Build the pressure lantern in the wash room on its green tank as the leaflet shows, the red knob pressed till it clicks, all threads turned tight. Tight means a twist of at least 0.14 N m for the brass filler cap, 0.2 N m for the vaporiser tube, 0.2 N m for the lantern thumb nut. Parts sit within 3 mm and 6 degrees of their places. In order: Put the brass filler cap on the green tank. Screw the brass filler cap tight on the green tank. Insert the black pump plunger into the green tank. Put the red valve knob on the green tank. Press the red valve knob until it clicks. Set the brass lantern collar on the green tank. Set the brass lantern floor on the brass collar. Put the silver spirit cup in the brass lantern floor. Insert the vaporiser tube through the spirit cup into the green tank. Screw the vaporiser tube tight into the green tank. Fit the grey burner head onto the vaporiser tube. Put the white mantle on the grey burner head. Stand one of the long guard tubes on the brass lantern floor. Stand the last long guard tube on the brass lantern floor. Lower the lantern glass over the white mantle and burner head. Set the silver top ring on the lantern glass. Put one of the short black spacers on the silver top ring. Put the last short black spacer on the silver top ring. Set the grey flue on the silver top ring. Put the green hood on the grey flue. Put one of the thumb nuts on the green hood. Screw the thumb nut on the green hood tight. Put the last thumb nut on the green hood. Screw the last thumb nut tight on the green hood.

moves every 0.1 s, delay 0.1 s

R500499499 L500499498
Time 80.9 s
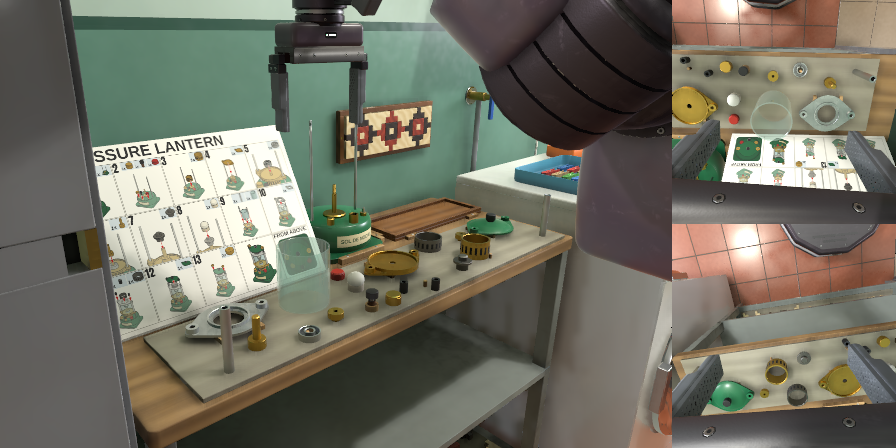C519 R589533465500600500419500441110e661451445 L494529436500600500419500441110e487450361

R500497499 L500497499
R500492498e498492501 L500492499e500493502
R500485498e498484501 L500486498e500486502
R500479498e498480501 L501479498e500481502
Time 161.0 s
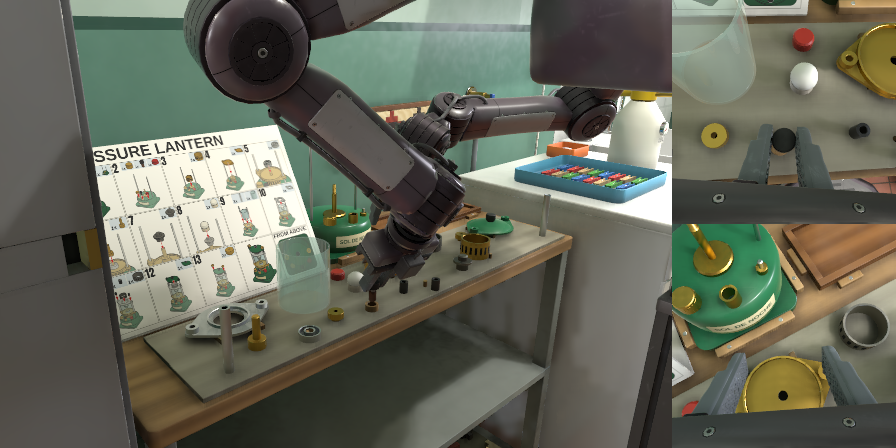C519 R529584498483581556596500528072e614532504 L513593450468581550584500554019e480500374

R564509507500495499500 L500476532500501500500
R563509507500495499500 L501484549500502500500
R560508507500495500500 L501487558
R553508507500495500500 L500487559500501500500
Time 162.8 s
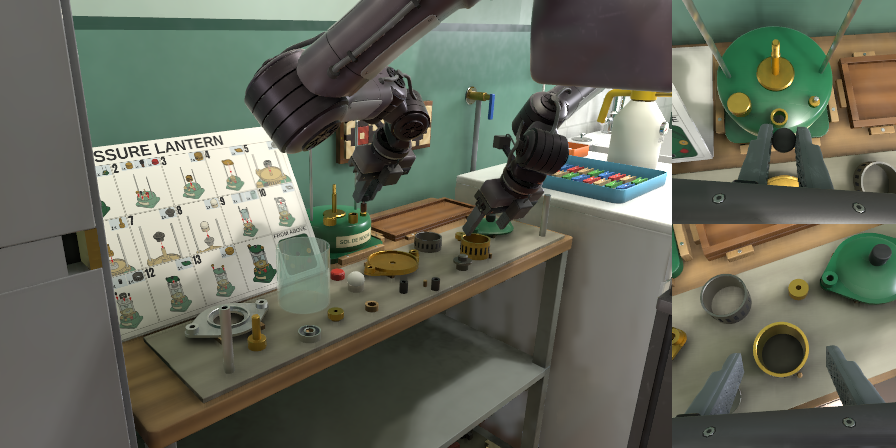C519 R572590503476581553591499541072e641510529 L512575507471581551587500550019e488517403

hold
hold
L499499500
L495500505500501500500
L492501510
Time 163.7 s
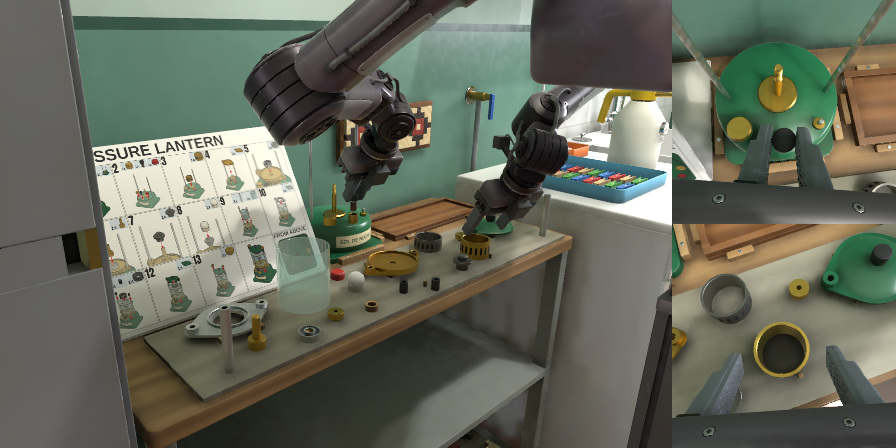C519 R572590503476581553591499541072e641510529 L507577513472581552587500548019e488515406

L500505498
L500507499
L501509499
L500510499
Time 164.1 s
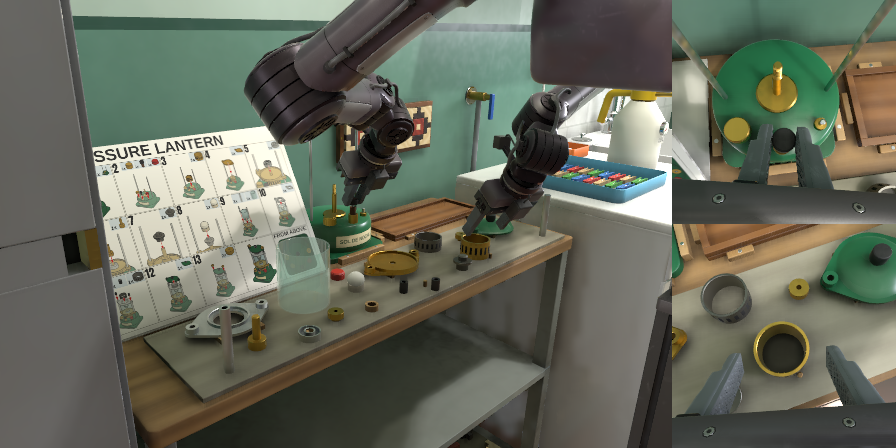C519 R572590503476581553591499541072e641510529 L507579513472581552588500548019e488515407

L500511499
L500511499
hold
hold
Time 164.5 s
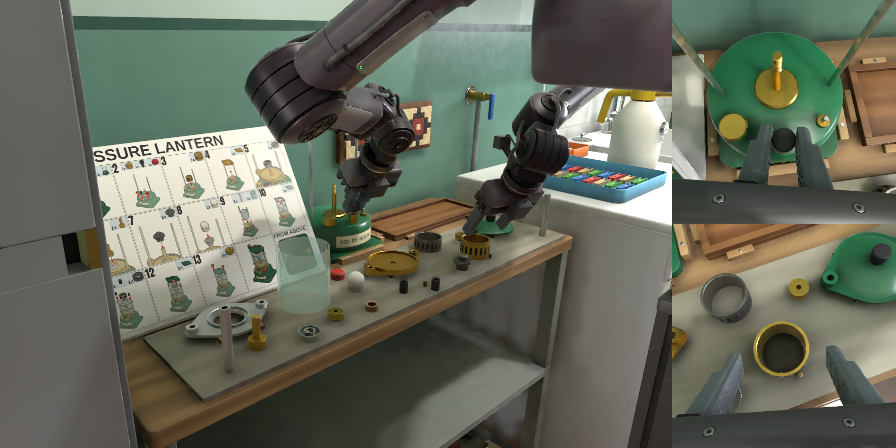C519 R572590502476581553591499541072e641510529 L507583513472581552588500548019e488515407

hold
L500502499500500500510
hold
hold
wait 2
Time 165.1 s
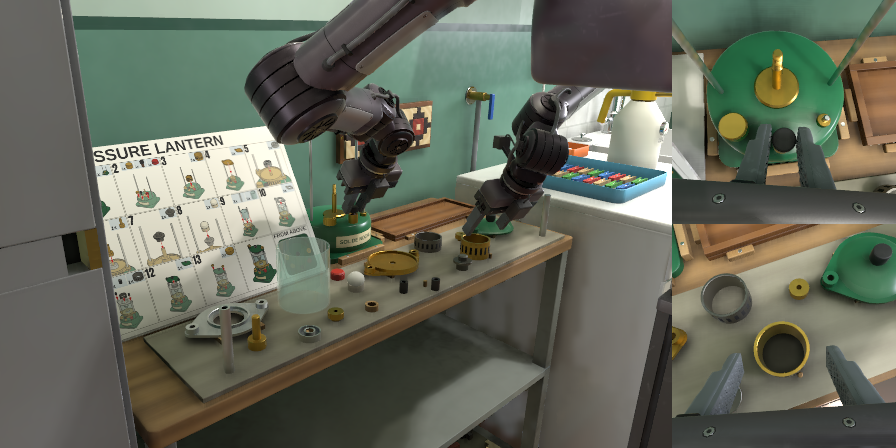C519 R572590503476581553591499541072e641510529 L507584513472581552588500548029e488515407

hold
L501498498
L502494495
L504489491
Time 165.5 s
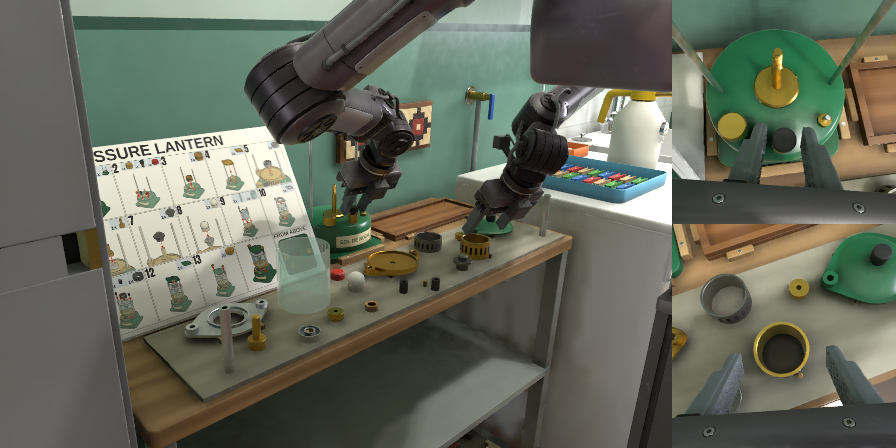C519 R572590503476581553591499541072e641510529 L507584513472581552588500548029e488515407

L509484485500498500500
L513484477500495500511
R500499499 L515494466500487500500
L512507457500480500500
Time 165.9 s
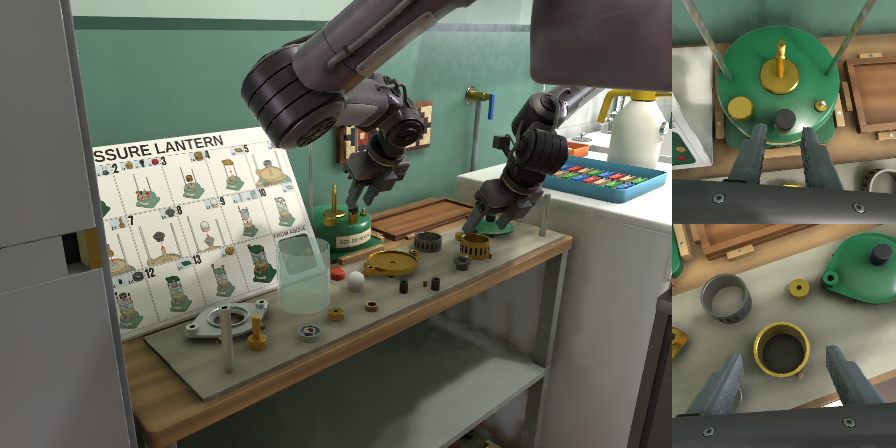C519 R572590503476581553591499541072e641510529 L511578507470581551586500551029e487516403

L497520456500478500500
L481529459500478501500
L474531463500480501500
L476528468500482500500
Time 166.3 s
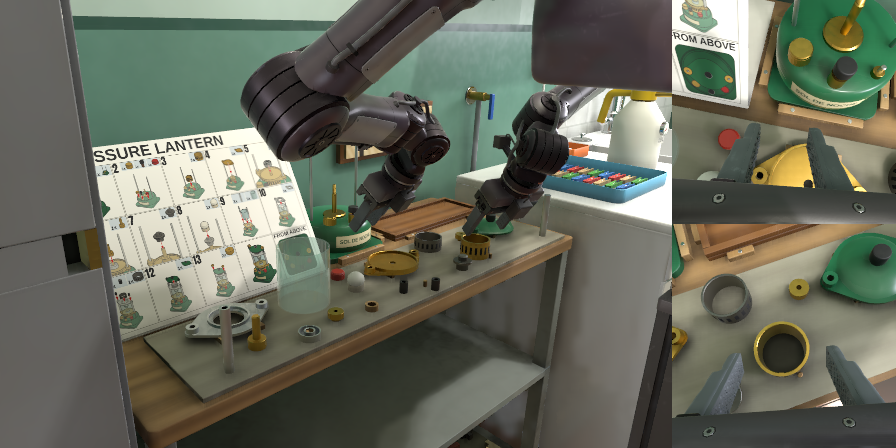C519 R572590502476581553591500541072e641510529 L510585488455581539565500576040e488517395

L484520476500487500500
L492511485500493500500
L497504493500497500500
hold
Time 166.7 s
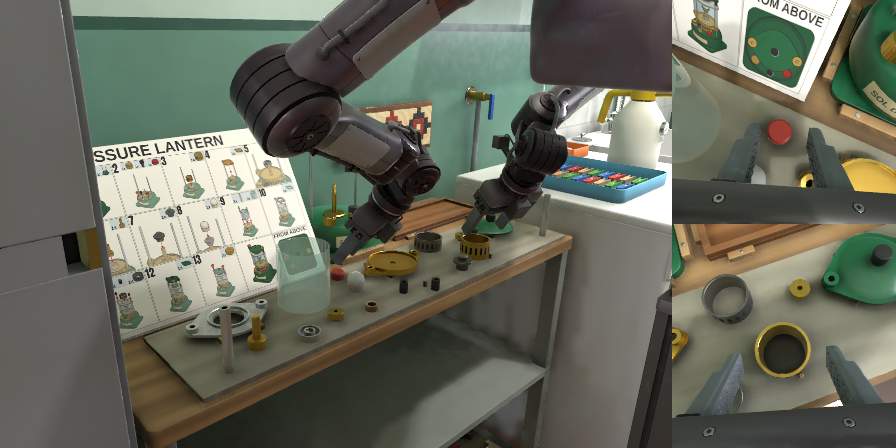C519 R572590503476581553591499541072e641510529 L502595478449581529549500587040e486515392

L500500500
hold
L500500500
L496503502
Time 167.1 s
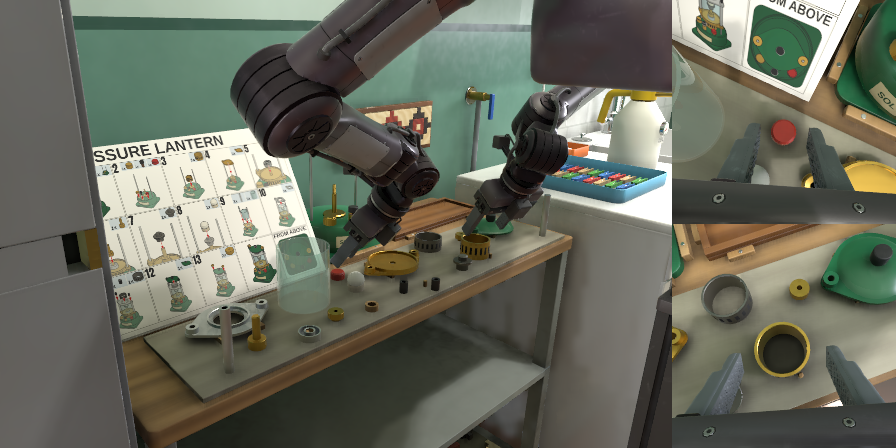C519 R572590503476581553591499541072e641510529 L501595478448581529548500588040e487515392

L493507504
L493511504
L496513502499500500500
L498513501
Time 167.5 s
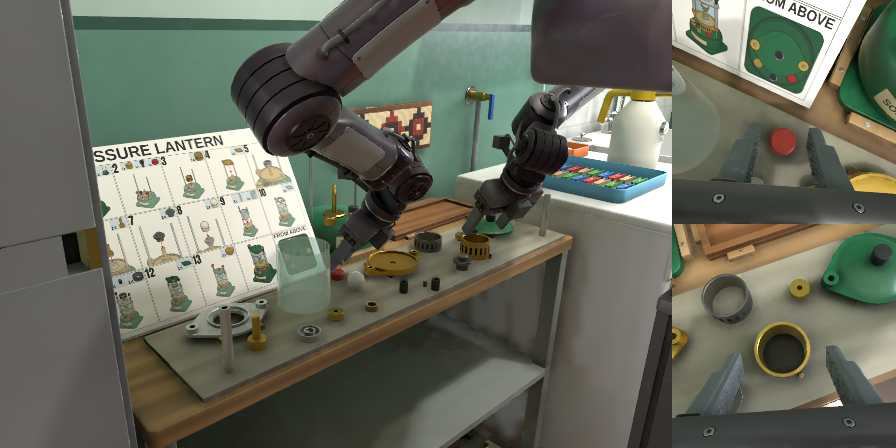C519 R572590503476581553591499541072e641510529 L499598479448581529548500588040e486515393

L500511500
L501505499
hold
hold
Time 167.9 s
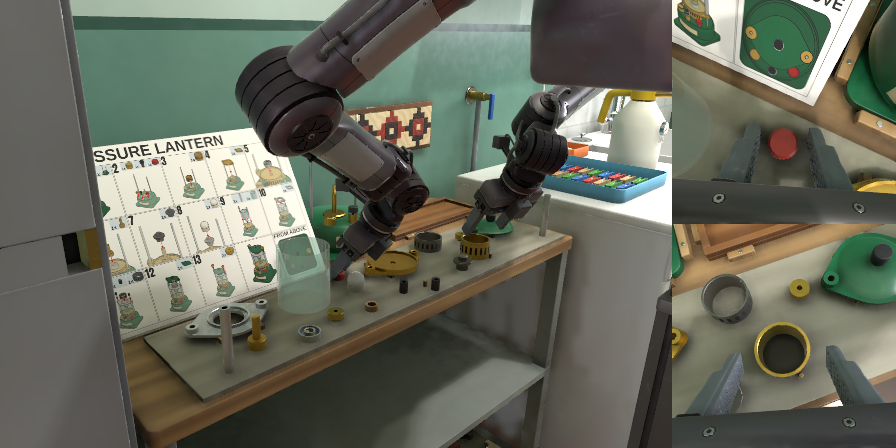C519 R572590503476581553591499541072e641510529 L498603480448581528548501588040e487516396

L500500499500500500481
hold
hold
hold
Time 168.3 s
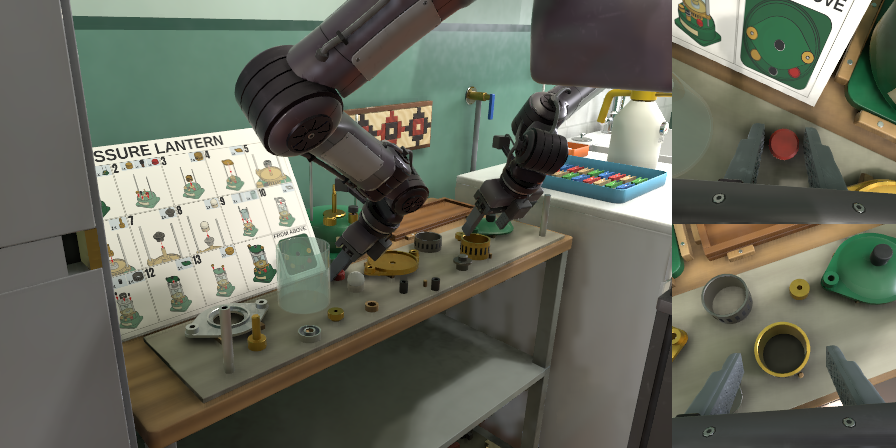C519 R572590503476581553591499541072e641510529 L498603479448581528548501588027e487516395

hold
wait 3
R500500499500497501500 L501491500
R500500499500493501500 L503482501
R500499499500489500500 L510477510
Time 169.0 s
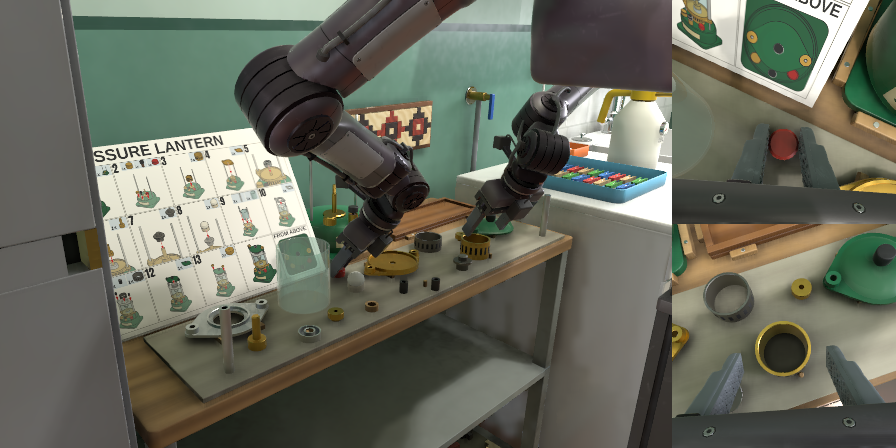C519 R572590502475581553590500543072e639508530 L498602479448581528548501588026e487516395

R501499499500486500500 L518476519
R503500501500487500500e457455515 L528476531500501500500
R504500502500491500500 L536477541
R504500501500495500500 L540477545500502500500
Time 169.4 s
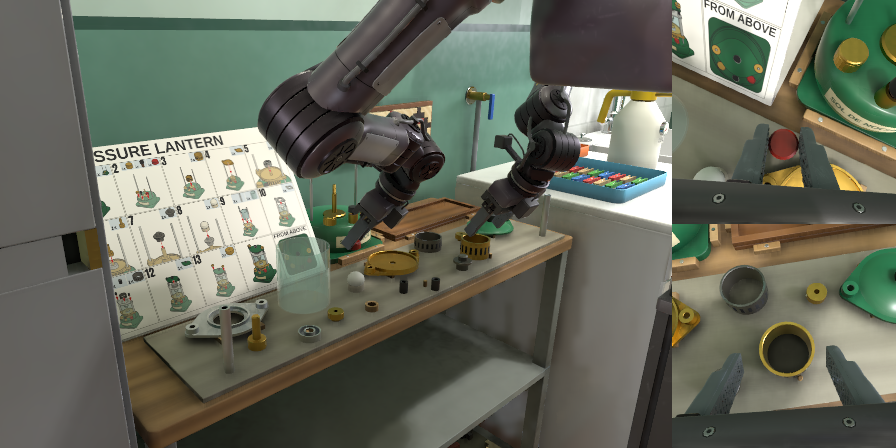C519 R572590502464581547580500560072e622491538 L508590490449581528549500587026e493522397

L540477546
R501500499500500499500 L526480548501501501500
L509485549501502501500
L497491538
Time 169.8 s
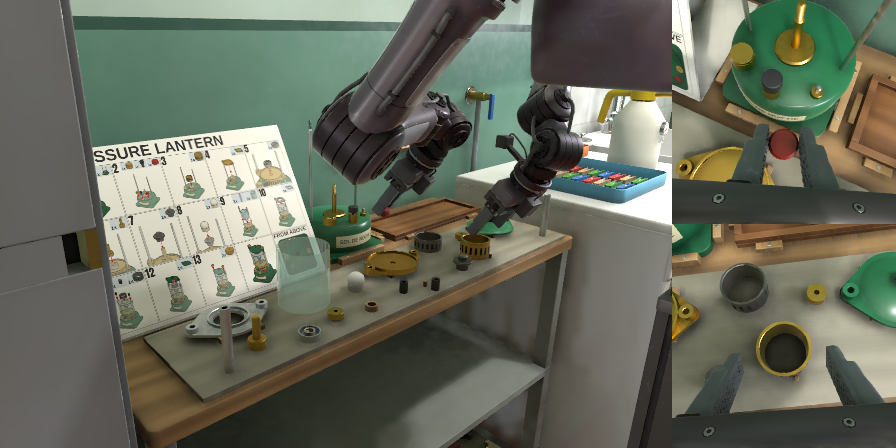C519 R572590503463581546578500562072e617487539 L521581512449581529551501586026e506529416

L491496523
L492498510
hold
R501499499
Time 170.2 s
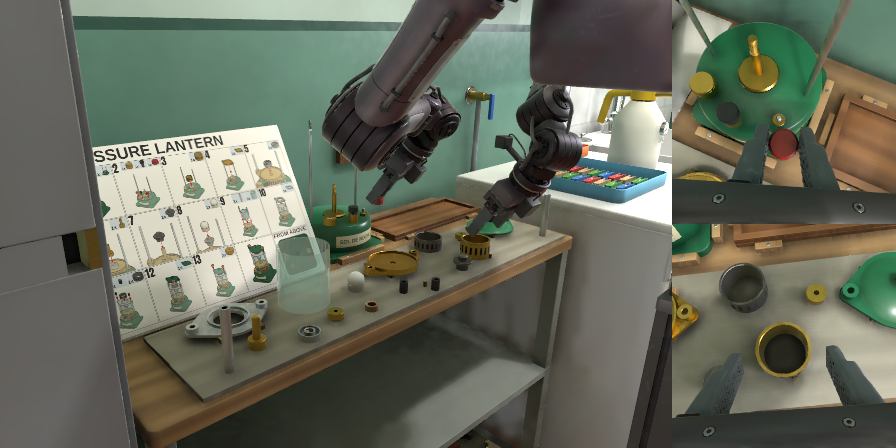C519 R572590503463581546578500562072e618488539 L519580522449581530552500586026e509527425

hold
L499500499
hold
L497500499
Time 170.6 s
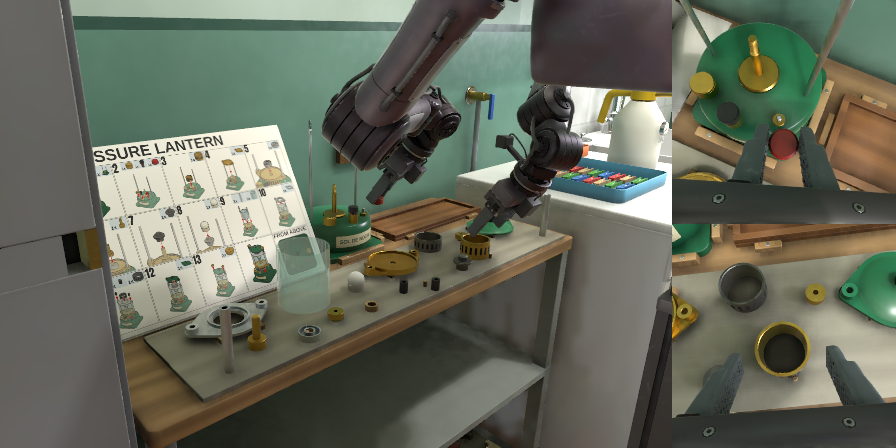C519 R572590503463581546578500562072e618487539 L519580522449581530552500586026e509527425

L491501501
L486502504
L485502505500501499500
L487502504
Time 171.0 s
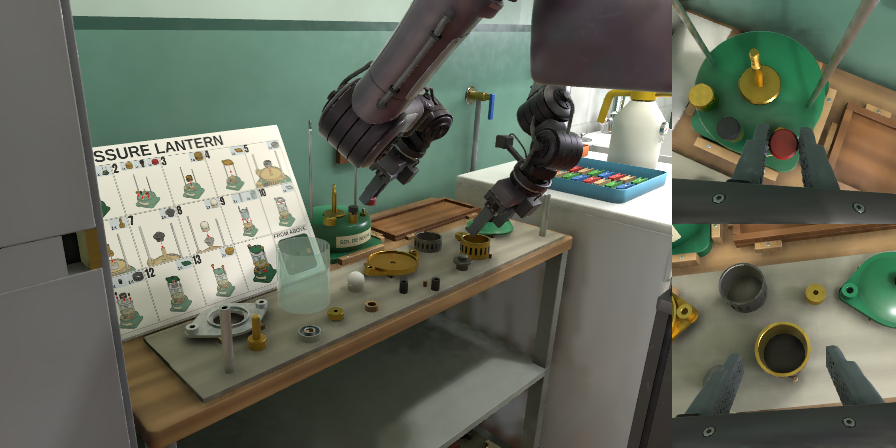C519 R572590503463581546578500562072e618487539 L514581523450581530552500586026e508526425

L493503501
L499504499
L501505499
L501506499
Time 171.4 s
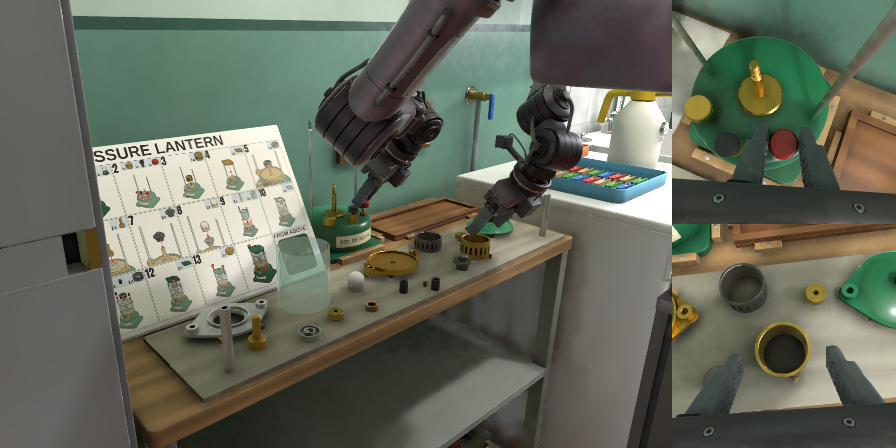C519 R572590503463581546578500562072e618487539 L512583524450581530552500585026e507525425

L500507499
L500507499
hold
hold
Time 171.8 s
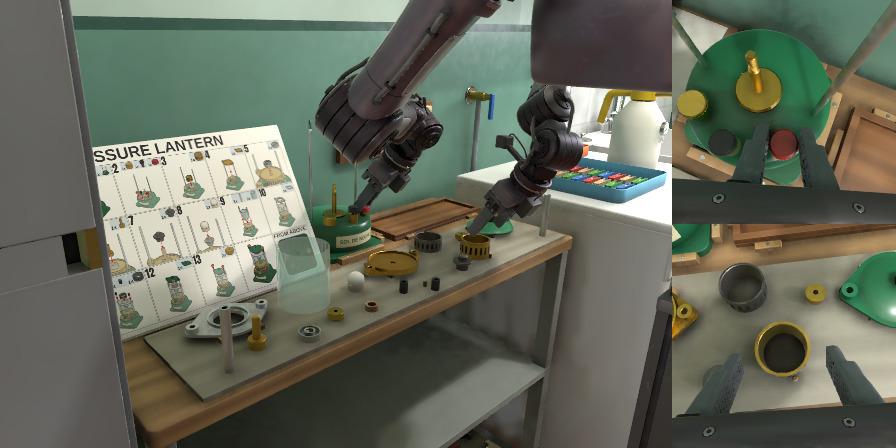C519 R572590503463581546578500562072e618487539 L512585524450581530552500585026e507525426

L500500499500500500510
hold
hold
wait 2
L500499498
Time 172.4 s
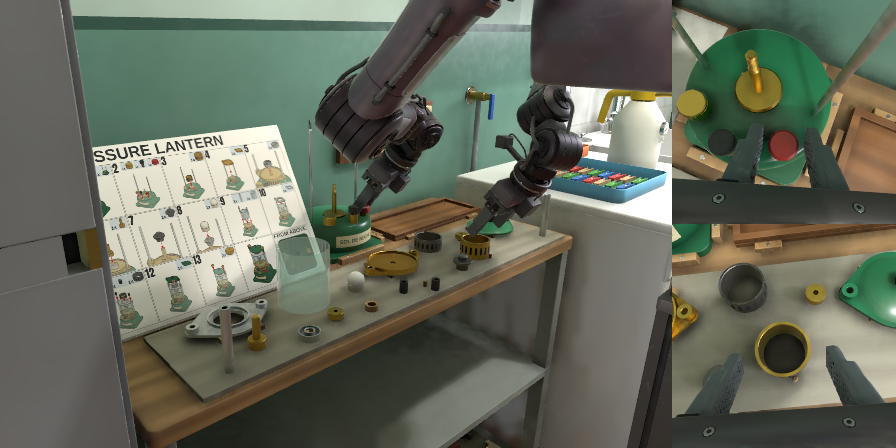C519 R572590503463581546578500562072e618487539 L512586524450581530552500585036e507525426

L500497498
L500494499
L499491499
L499489499
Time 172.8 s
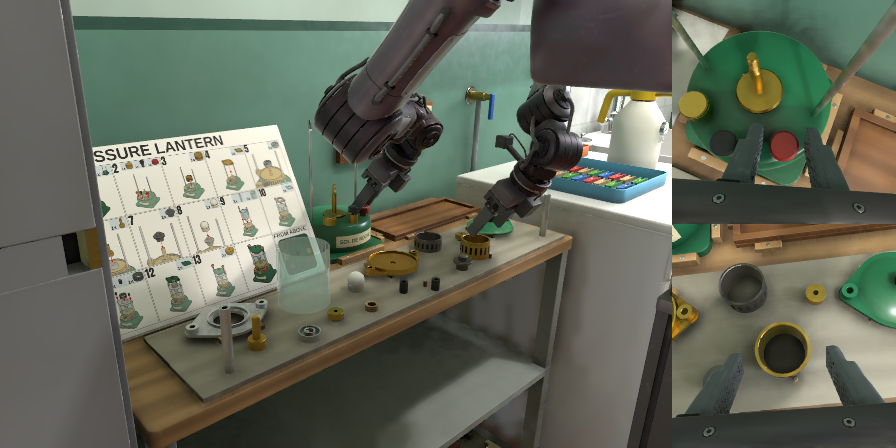C519 R572590503463581546578500562072e618487539 L512585524450581530552500585036e507525426

L499491499
L500495499
hold
hold
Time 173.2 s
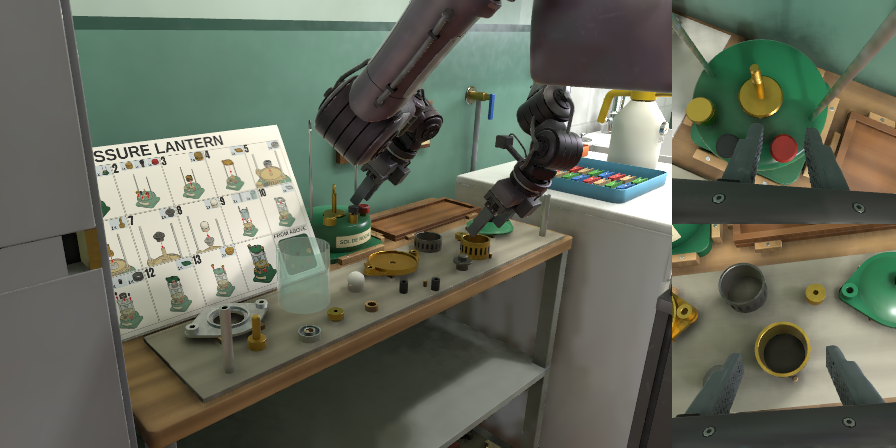C519 R572590503463581546578500562072e618487539 L511581524450581530552500585036e507525425

L500499499500500500464
hold
hold
hold
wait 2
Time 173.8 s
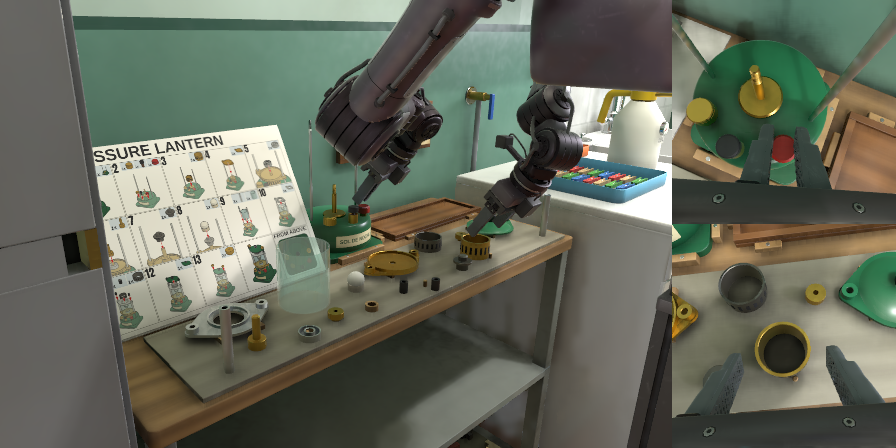C519 R572590503463581546578500562072e618487539 L511581524450581530552500585010e507525425

hold
hold
R499500500 L500500499
R495503504 L500503499
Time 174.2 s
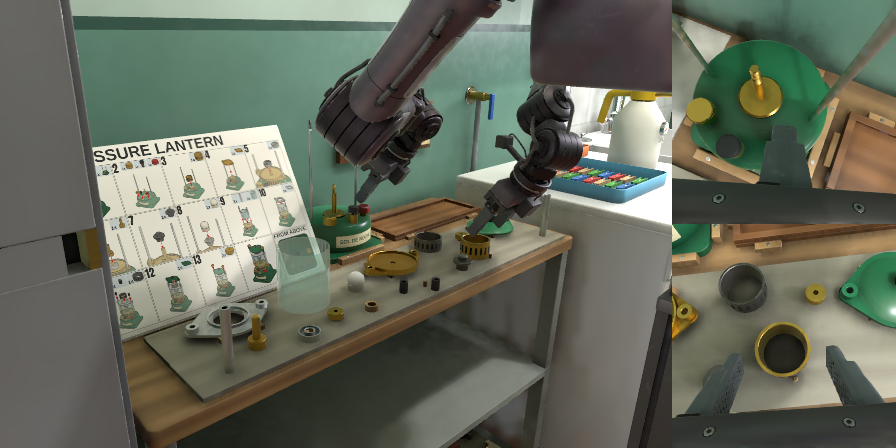C519 R572590503463581546578500562072e618487539 L511581524450581530552500585000e507525425

R492506508 L500506499
R491510509 L500508499
R494512506 L500509498
R497513503 L500512498500500500500
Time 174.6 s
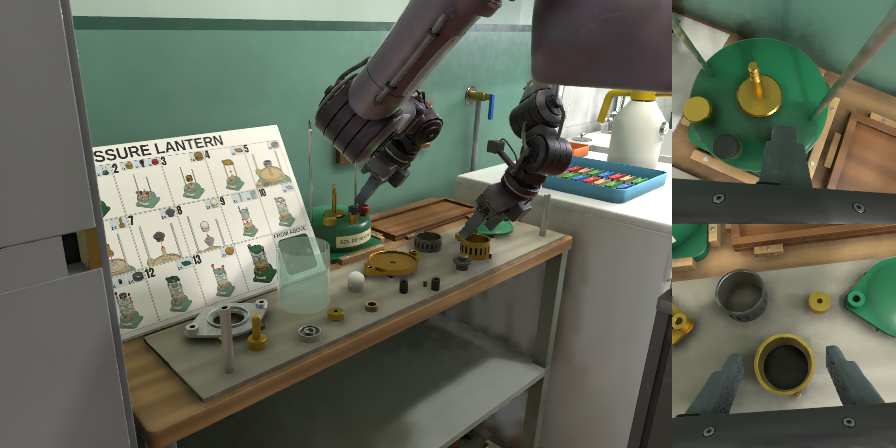C519 R569594506463581546578500562072e615486538 L511583524450581531552500585000e506525426

R499514501 L500514498
R500513500 L500515498
R500510500
L501514498
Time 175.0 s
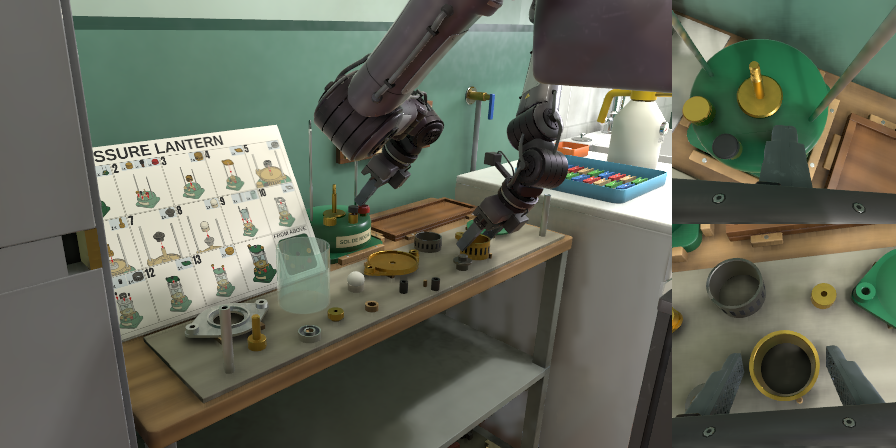C519 R569599507463581546578500562072e610488537 L511583524449580531552500586000e506524427

hold
R500499501500500500480
hold
hold
hold
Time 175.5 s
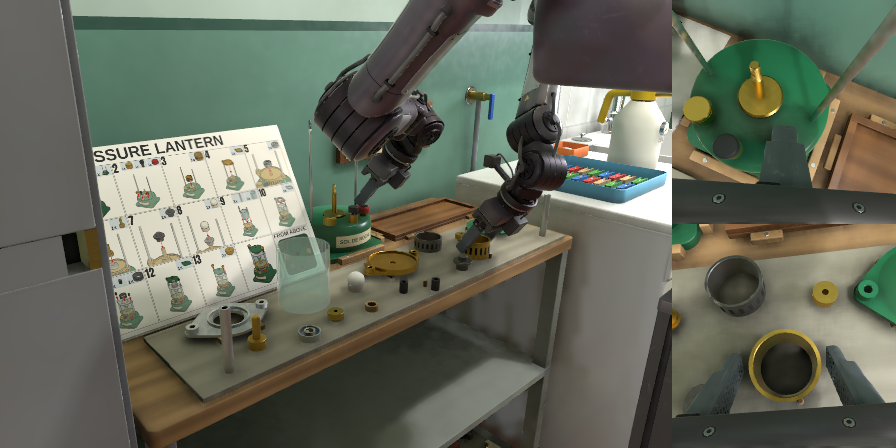C519 R569600507463581546578500562067e609488536 L511583524448580531552500586000e506524427

hold
hold
hold
L501507498
L501500498
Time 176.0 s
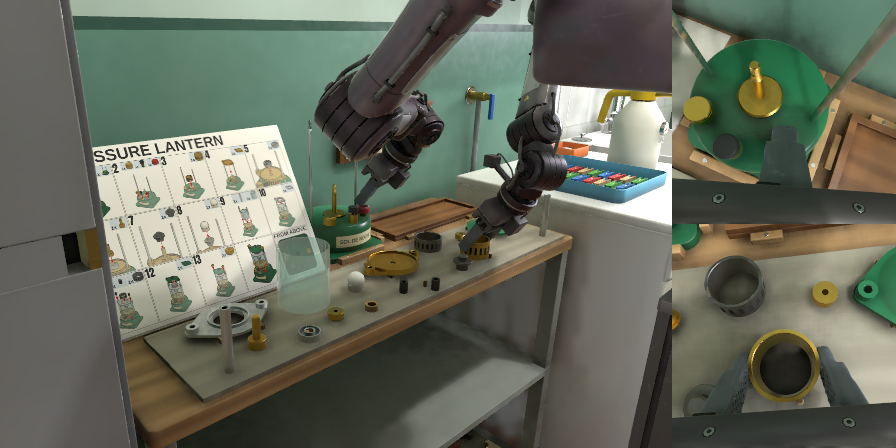C519 R569600507463581546578500562057e609488536 L511583524449580531552500586000e506524427

L504493497
R501500499 L508488495500500499540
L508490494
L503495496
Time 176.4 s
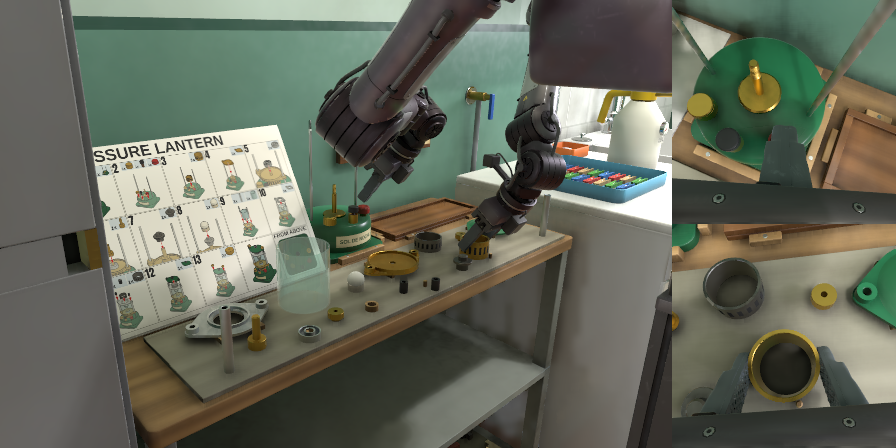C519 R568600507463581546578500562057e609488536 L514580523450581531552500585000e507526425

hold
hold
hold
hold
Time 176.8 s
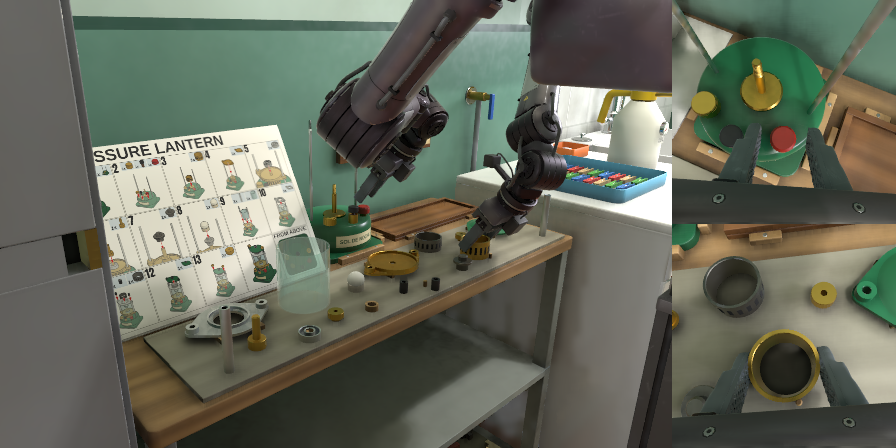C519 R569600507463581546578500562057e609488536 L514580523450581530552500585040e507526425

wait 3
Le499495506
hold
R500499499 L500498499e498494508
R500492499 L500493498e500497506
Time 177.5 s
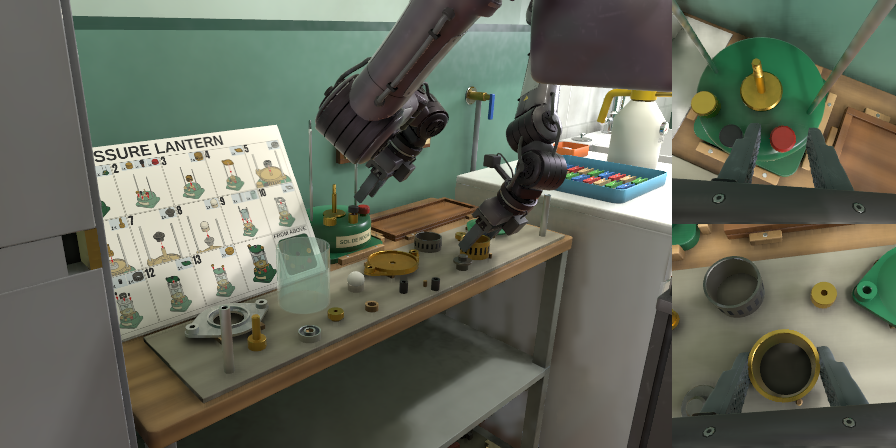C519 R569600507463581546578500562057e609488536 L514579523450581531552500585040e507525426

R500482499 L498484496
R500470499 L494477485499503499500
R500462498 L488473474498506499500
R495462499 L484481469498507499500
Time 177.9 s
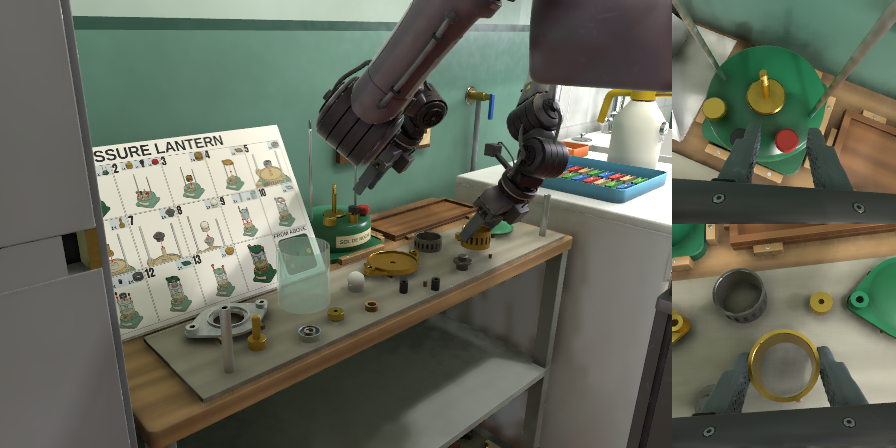C519 R569592507463581545578500562057e616486539 L512573521451582531554500584040e507526424

R491466500e536515499 L483491469499506499500
R490468501e524523495 L483496471499506499500
R480471503e506531490 L481497467498507498500
R460479506 L477496458497509498500
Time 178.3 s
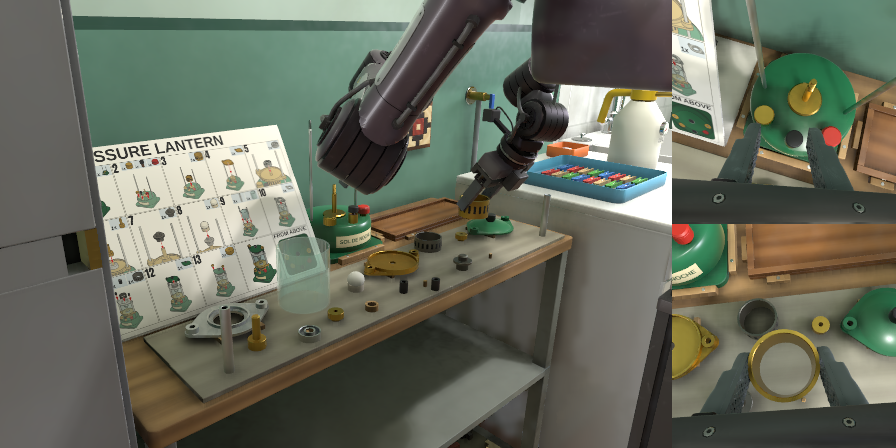C519 R566577507463581545578501563057e631491539 L505568507456583534562501578040e507531409

R444486507e455514491 L474495450497511498500
R438489506e441485497 L472495448497511498500e504503459
R437489506e440467498 L471495448497511497500e492492459
R438490507e450473493 L472495448497511497500e476476451
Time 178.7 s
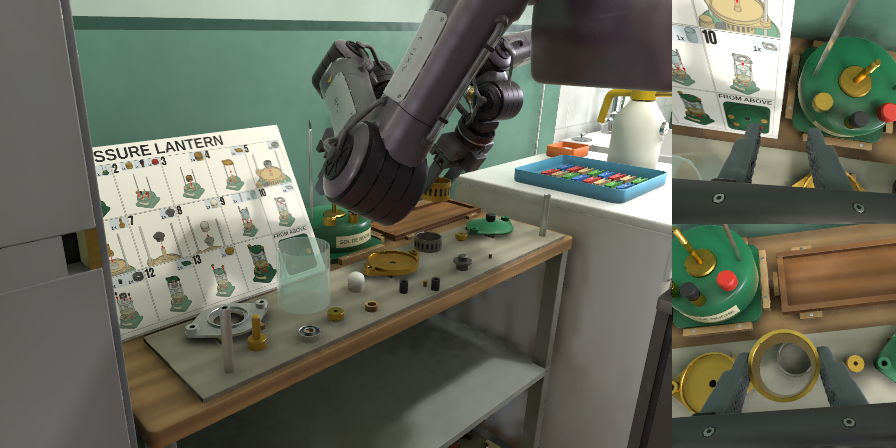C519 R544570511464581546578500562057e615496535 L494566487464586537574502567040e509534390

R440491508e462486489 L474495448497511497500
R443491508 L475494449497511498500e482464445
R446492512 L476494451497510498500e478448444
R451493521 L477495454497509498500e480437449
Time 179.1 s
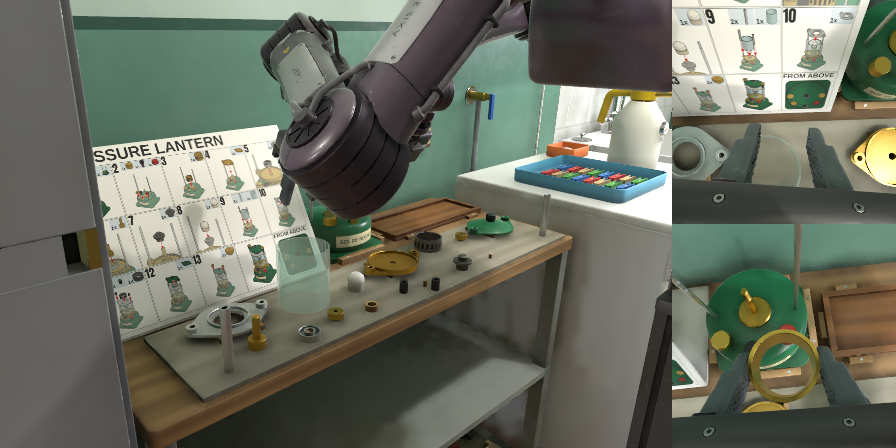C519 R516566514464581546578499562057e595488530 L481564464475589539585501553040e500521365

R460496526e487498492 L480495462498509498500e491447461
R475498522 L487495475499507499500
R489499515 L494497485499503499500
R498499508
